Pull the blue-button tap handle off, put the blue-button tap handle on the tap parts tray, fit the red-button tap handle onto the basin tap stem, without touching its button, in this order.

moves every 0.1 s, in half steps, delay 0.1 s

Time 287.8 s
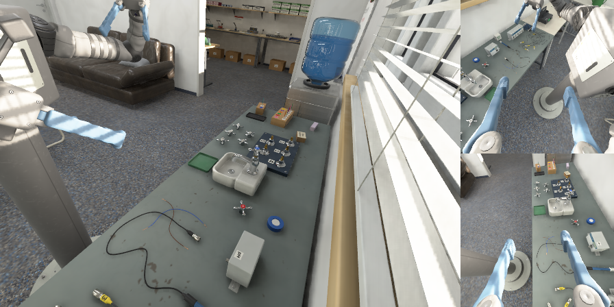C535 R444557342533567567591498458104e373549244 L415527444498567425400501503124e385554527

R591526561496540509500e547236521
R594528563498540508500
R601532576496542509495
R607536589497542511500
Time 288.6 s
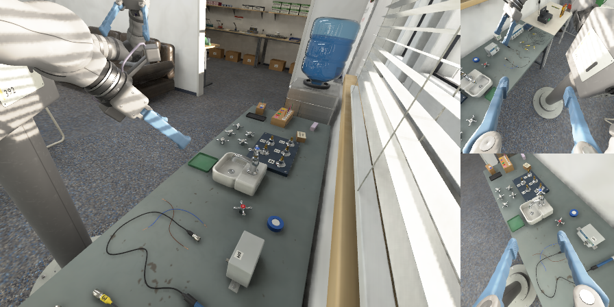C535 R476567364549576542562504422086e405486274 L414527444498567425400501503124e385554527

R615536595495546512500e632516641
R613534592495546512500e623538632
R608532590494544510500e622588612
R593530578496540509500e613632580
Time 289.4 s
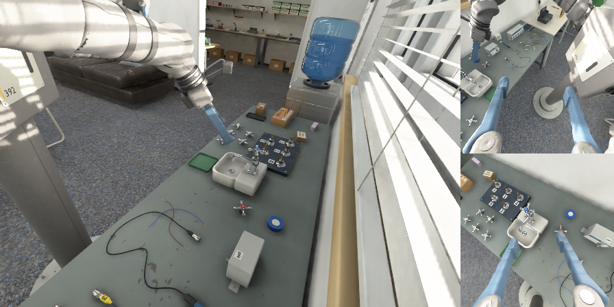C535 R503576386552583518527504404085e435505300 L414527444498566425400501503124e385554527

hold
hold
R499500498
R492500491e492490491
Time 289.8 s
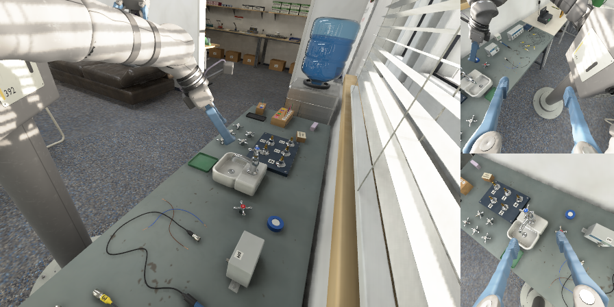C535 R504576386552583518526504404085e435506300 L414527444498566425400501503124e385554527

R483500478500498500500e484478479
R462498455500496500500
R444496431498494501500
R427496410498494501500e438472409
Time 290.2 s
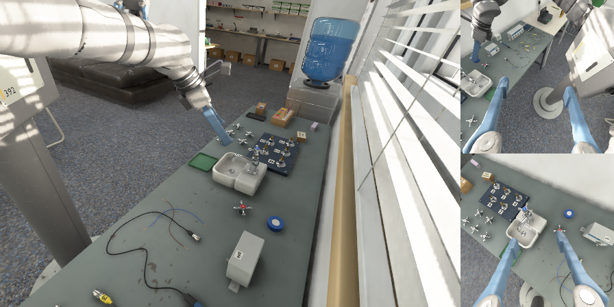C535 R499576381552583519528504404085e431503294 L415527444498566425400501503124e385554527

R419496399497494499500e427476397
R413496393497494499500e417484393
R411498390497492499500e408486392
R411498390498492501500e400498391
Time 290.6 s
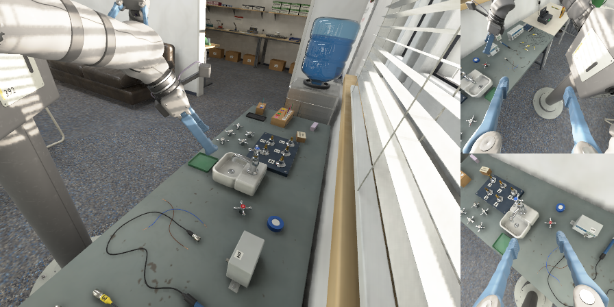C535 R488575367553583520531503405085e419500278 L415527444498566425400501503124e385554527

R411498390498492501500
R409498391498492501500
R411498390496492500500
R414496395496492500500
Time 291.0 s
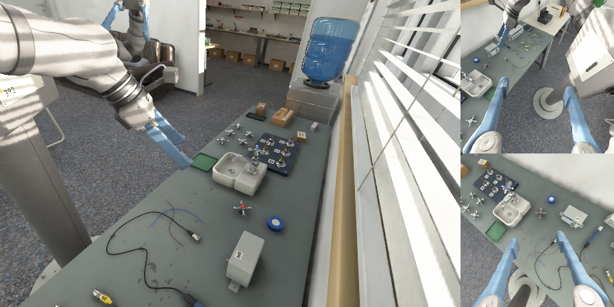C535 R474574349552582521535502406085e401504260 L415527444498566425400501503124e385554527

R419498404
R435500424498494501500
R452500445
R472502468
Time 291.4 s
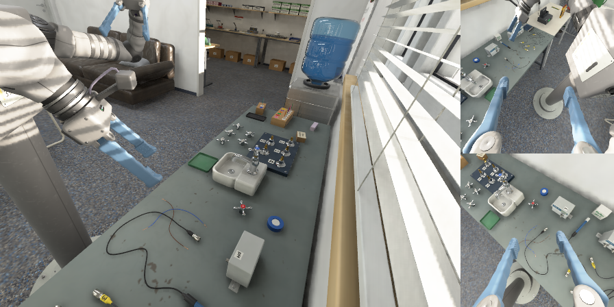C535 R462574335552582523538501408085e385518248 L414527444499566425400501503124e385554527

hold
hold
R499500498498500501500
hold
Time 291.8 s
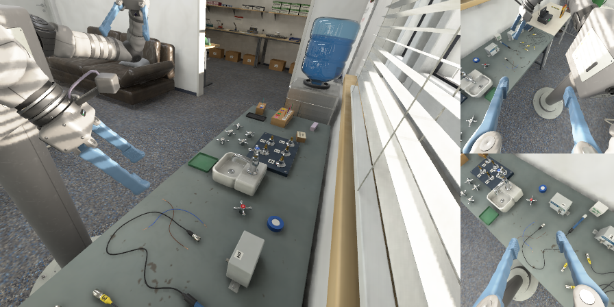C535 R460574332551583523539501408085e383521246 L414527444498566425400501503124e385554527

hold
hold
R501500497
R503500494500502500500
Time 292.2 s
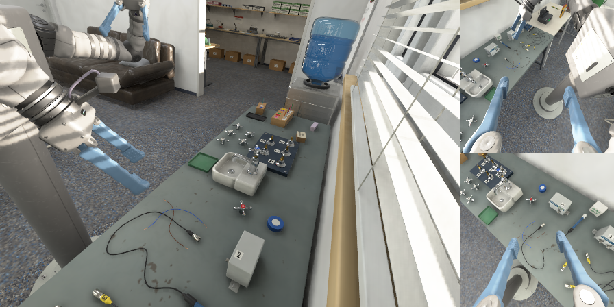C535 R460574332551583522539500408085e383521246 L414527444498566425400501503124e385554527

R503500489500504500500
R504500484500506500500
R506500478502506499500
R508500474502508499500e484514493
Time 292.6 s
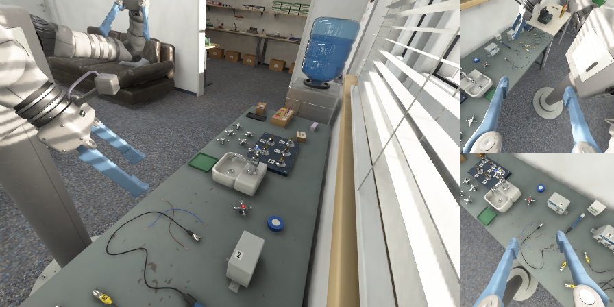C535 R461574329552583521537501407085e382522246 L414527444498566425400501503124e385554527

R508502470502510499500e482514492
R508502470502510499500e480514493
R509504467504512500500e479522491
R509506467504512500500e479528491
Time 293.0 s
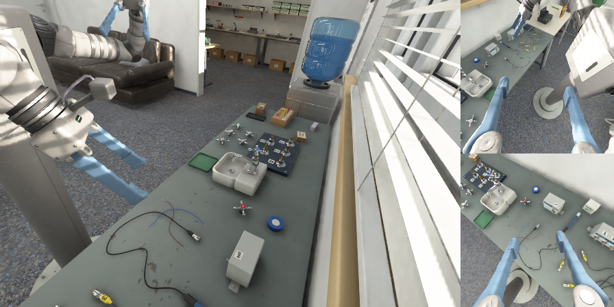C535 R462574325553582520531502405085e379525244 L414527444498566425400501503124e385554527

R510506469507512500500e482532492
R510508473507510500500
R510510478507510500500
R512514484507508500500
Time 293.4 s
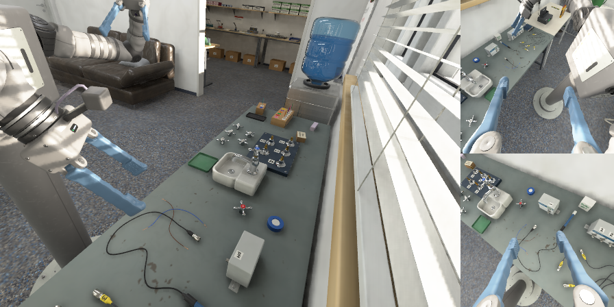C535 R464576320554581520526506404085e376532243 L414527444498566425400501503124e385554527

R513516490508508502500e500540500
R515516498508506502500e505542501
R516516507508504502500e514546504
R515516519508500502500e520548507
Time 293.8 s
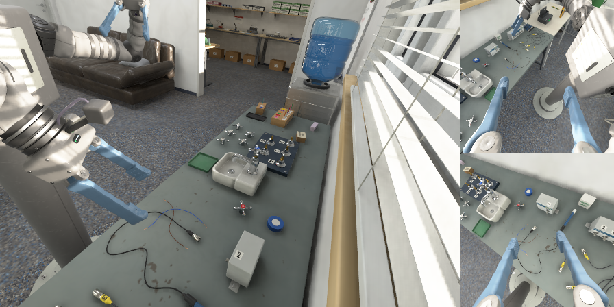C535 R466578320554581522523511403085e376538243 L414527444498566425400501503124e385554527

R516516528507498500500e527546510
R517514534507496500500e533544513
R519512540505494501500e540540516
R520510546505492501500e546534520
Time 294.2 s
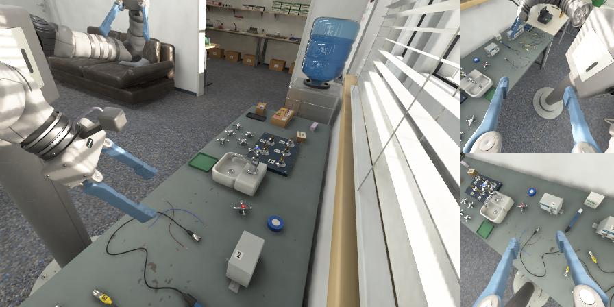C535 R468580325553581526525515404085e381545245 L414527444498566425400501503124e385554527

R521506553503490501500e551526521
R520504555500488500500e555518524
R519500556497488499500e556512525
R519498556496488498500e556504525
